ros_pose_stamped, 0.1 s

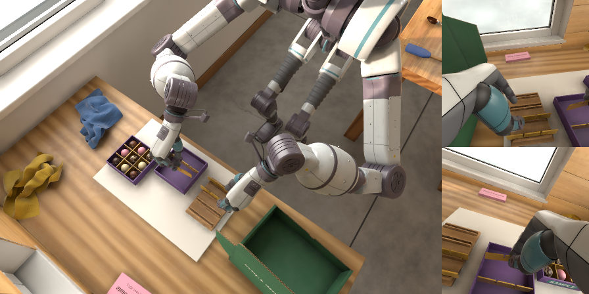R 785 -55 87, 6 23 -97, 100 -8 4, 0, tips 22 46 154, 26 62 154, 9 56 78. L 759 145 109, 9 -43 -90, -97 -24 2, 18, tips 21 -31 153, 23 -84 155, 9 -54 93. Base. Camera 1008 335 1038, -35 -29 -89, -65 76 0
right_pose: {position: {x: 0.7851, y: -0.0547, z: 0.0869}, orientation: {x: -0.729, y: -0.674, z: -0.100, w: 0.065}}
right_gripper: {position: 0.0000}
right_thumb: {thumb_x: 0.0216, thumb_y: 0.0458, thumb_z: 0.1536}
right_index: {index_x: 0.0260, index_y: 0.0624, index_z: 0.1544}
right_middle: {middle_x: 0.0087, middle_y: 0.0561, middle_z: 0.0781}
left_pose: {position: {x: 0.7587, y: 0.1454, z: 0.1086}, orientation: {x: 0.767, y: -0.600, z: 0.172, w: 0.146}}
left_gripper: {position: 0.0175}
left_thumb: {thumb_x: 0.0212, thumb_y: -0.0313, thumb_z: 0.1533}
left_index: {index_x: 0.0226, index_y: -0.0842, index_z: 0.1550}
left_middle: {middle_x: 0.0086, middle_y: -0.0542, middle_z: 0.0927}
base: {forward: 0.0000, left: 0.0000, turn_left: 0.000}

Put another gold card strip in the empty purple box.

right_pose: {position: {x: 0.7853, y: -0.0542, z: 0.0871}, orientation: {x: -0.731, y: -0.672, z: -0.099, w: 0.065}}
right_thumb: {thumb_x: 0.0224, thumb_y: 0.0571, thumb_z: 0.1499}
right_index: {index_x: 0.0267, index_y: 0.0575, index_z: 0.1524}
right_middle: {middle_x: 0.0087, middle_y: 0.0561, middle_z: 0.0780}
left_pose: {position: {x: 0.7650, y: 0.1414, z: 0.0916}, orientation: {x: 0.767, y: -0.600, z: 0.177, w: 0.142}}
left_gripper: {position: 0.0174}
left_thumb: {thumb_x: 0.0214, thumb_y: -0.0313, thumb_z: 0.1534}
left_index: {index_x: 0.0228, index_y: -0.0848, index_z: 0.1549}
left_middle: {middle_x: 0.0086, middle_y: -0.0542, middle_z: 0.0926}
base: {forward: 0.0000, left: -0.0001, turn_left: 0.000}
